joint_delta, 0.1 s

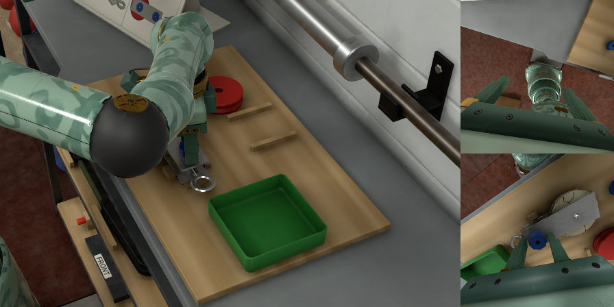R joints 98 62 -102 117 -126 93 49, 441 -284 73, 4 0 -100, 34 94 2, 42. L joints 118 43 -95 140 137 -102 127, 316 146 201, 0 0 -100, 0 -100 0, 110. Torso joints 291. Camera 14 -1127 909, 38 64 -67, 86 -50 2

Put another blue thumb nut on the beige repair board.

R485505524502494514790500 L505500502500506499500500 T498
